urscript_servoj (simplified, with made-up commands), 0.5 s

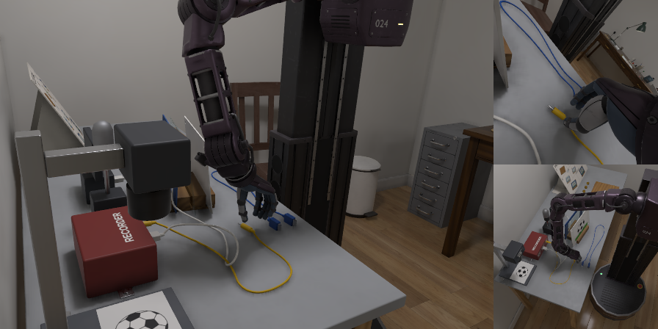R joints 22 79 -91 85 -42 42 35, 155 -374 43, -2 -1 -100, -27 96 0, 24, tips 13 21 104, 18 58 106, 3 58 105, -11 58 102, -23 60 92. Torso joints 839. Base. Camera 819 -773 445, -81 47 -35, 48 87 4
servoj([0.3771, 1.3722, -1.5821, 1.4750, -0.7357, 0.7392, 0.6128])
rq_move(178)
set_thumb([0.013, 0.021, 0.104])
set_index([0.018, 0.058, 0.106])
set_middle([0.003, 0.058, 0.105])
set_ring([-0.011, 0.058, 0.102])
set_little([-0.023, 0.060, 0.092])
set_torso([0.839])
set_base([0.000, 0.000, 0.0000])

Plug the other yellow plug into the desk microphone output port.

servoj([0.3791, 1.2795, -1.6564, 1.3305, -0.6236, 0.7466, 0.4774])
rq_move(177)
set_base([0.000, 0.000, 0.0001])
